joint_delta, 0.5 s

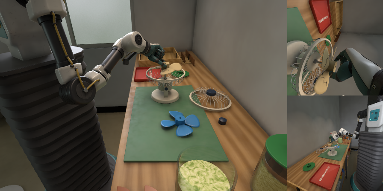R joints -11 19 125 -2 -58 -40, 437 -352 207, 45 -62 -64, 81 59 0, 22, tips 15 21 124, 15 72 125, 7 45 63, -10 42 56, -22 41 51. Torso joints 433. Base. Camera -258 -802 490, 66 57 -49, 63 -77 -5

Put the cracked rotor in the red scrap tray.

R595413504581424322485t502519495i502480494m500500500r500500500l500500500 B500500500
